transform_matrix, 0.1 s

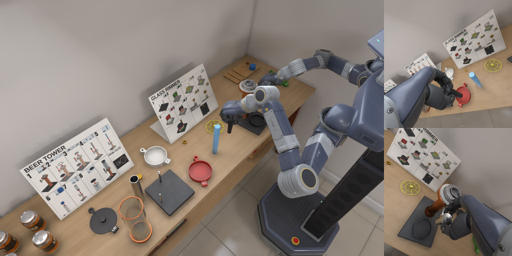R 480 -12 252, 0 -1 -100, 100 4 0, 24, tips 16 27 124, 24 66 125, 6 66 125, -10 43 56, -22 41 51. L 416 380 380, 0 0 -100, -97 -25 0, 15, tips 15 -31 124, 24 -60 124, 5 -61 125, -10 -43 56, -22 -42 51. Base. Camera 14 1026 1196, 46 -47 -76, -71 -70 0
right matrix: -0.039 0.999 -0.005 0.480 0.999 0.039 -0.005 -0.012 -0.005 -0.005 -1.000 0.252; gripper: 0.024; thumb: 0.016 0.027 0.124; index: 0.024 0.066 0.125; middle: 0.006 0.066 0.125; ring: -0.010 0.043 0.056; little: -0.022 0.041 0.051
left matrix: 0.252 -0.968 0.001 0.416 -0.968 -0.252 -0.001 0.380 0.001 -0.001 -1.000 0.380; gripper: 0.015; thumb: 0.015 -0.031 0.124; index: 0.024 -0.060 0.124; middle: 0.005 -0.061 0.125; ring: -0.010 -0.043 0.056; little: -0.022 -0.042 0.051
base: 0.000 0.000 0.000

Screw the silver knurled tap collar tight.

right matrix: -0.015 1.000 -0.006 0.480 1.000 0.015 -0.006 -0.013 -0.006 -0.006 -1.000 0.252; gripper: 0.011; ring: -0.010 0.042 0.056; little: -0.021 0.041 0.052
left matrix: 0.252 -0.968 0.000 0.416 -0.968 -0.252 -0.001 0.380 0.001 0.000 -1.000 0.380; gripper: 0.001; thumb: 0.018 -0.057 0.115; index: 0.022 -0.047 0.119; middle: 0.005 -0.049 0.120; little: -0.021 -0.042 0.051
